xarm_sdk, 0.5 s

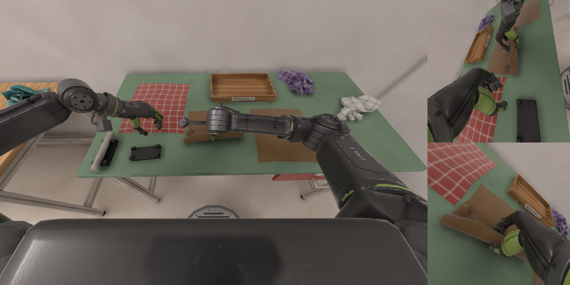R 448 3 887, -3 0 -100, 100 0 -3, 25, tips 15 23 125, 23 64 127, 7 64 127, -10 43 56, -22 42 51. L 415 232 961, -1 0 -100, -58 81 1, 36, tips 15 -22 125, 21 -72 125, 4 -72 125, -13 -73 121, -27 -75 109. Base. Head 0 58. Camera 93 2 1388, 53 0 -85, 0 -100 0
right.set_servo_cartesian([447.5, 3.4, 887.0, -178.2, -0.1, 89.9])
right.set_gripper_position(223)
right.move_thumb(15.2, 23.4, 125.3)
right.move_index(23.4, 63.6, 126.7)
right.move_middle(6.8, 63.6, 126.7)
right.move_ring(-10.0, 42.8, 55.8)
right.move_little(-21.9, 41.6, 50.7)
left.set_servo_cartesian([415.2, 232.2, 960.7, 179.7, -0.3, -144.6])
left.set_gripper_position(315)
left.move_thumb(15.3, -21.5, 124.6)
left.move_index(21.1, -71.9, 125.0)
left.move_middle(4.2, -72.4, 125.2)
left.move_ring(-12.6, -72.6, 121.5)
left.move_little(-27.3, -75.1, 109.0)
base.move(0.0, 0.0, 0.0)
head.move(-0.1, 58.0)

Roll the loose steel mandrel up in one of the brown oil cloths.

right.set_servo_cartesian([453.5, 3.4, 908.3, -171.4, 0.0, 89.8])
right.set_gripper_position(0)
right.move_thumb(18.5, 59.1, 113.3)
right.move_index(20.6, 42.8, 119.2)
right.move_middle(5.0, 44.7, 119.0)
right.move_ring(-10.1, 43.1, 55.7)
right.move_little(-21.5, 41.6, 50.7)
left.set_servo_cartesian([414.9, 232.3, 960.7, 179.7, -0.3, -144.6])
left.set_gripper_position(317)
left.move_thumb(15.3, -21.3, 125.1)
left.move_index(21.2, -71.8, 125.0)
left.move_ring(-12.6, -72.7, 121.4)
base.move(-0.2, -0.2, 0.0)
head.move(0.0, 58.0)
